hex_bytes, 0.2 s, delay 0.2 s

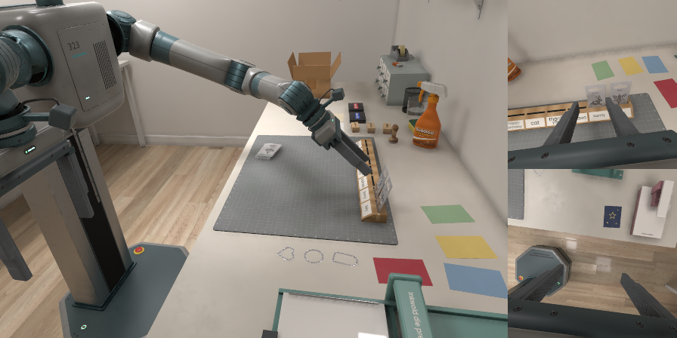R -328 323 402, 0 100 0, -22 0 -98, 128. L 266 454 801, 69 71 -14, -18 -2 -98, 59. Base. Camera 564, -4 49 87, 100 7 0

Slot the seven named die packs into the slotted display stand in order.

8008008008008008000006C05E16FD8445D5564C81800800800
